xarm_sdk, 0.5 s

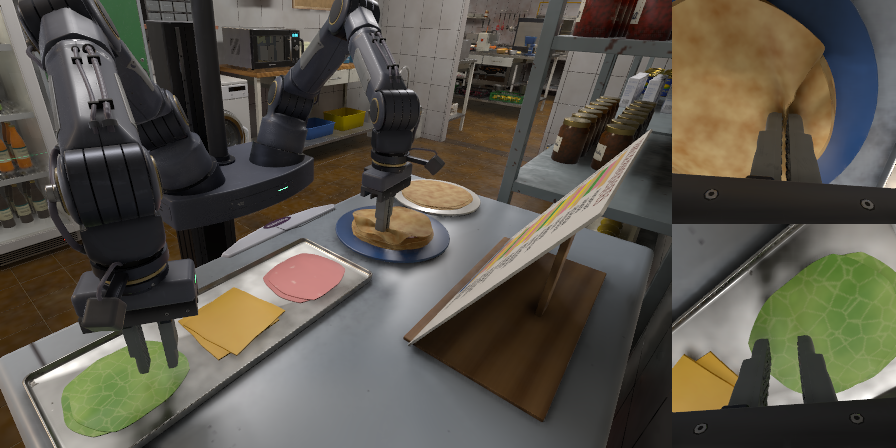R 556 -468 37, 0 0 -100, -52 -85 0, 20. L 553 -4 42, 0 0 -100, 8 -100 0, 3. Base. Camera 920 -577 402, -57 67 -48, 75 66 4
right.set_servo_cartesian([556.2, -467.9, 37.5, -179.8, 0.1, -31.4])
right.set_gripper_position(157)
left.set_servo_cartesian([552.7, -4.0, 41.5, 179.8, -0.2, 4.4])
left.set_gripper_position(24)
base.move(0.0, 0.0, 0.0)

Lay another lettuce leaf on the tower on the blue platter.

right.set_servo_cartesian([555.8, -467.1, 15.8, -179.9, 0.1, -31.4])
left.set_servo_cartesian([552.4, -2.8, 39.0, 179.9, -0.1, 4.4])
left.set_gripper_position(43)
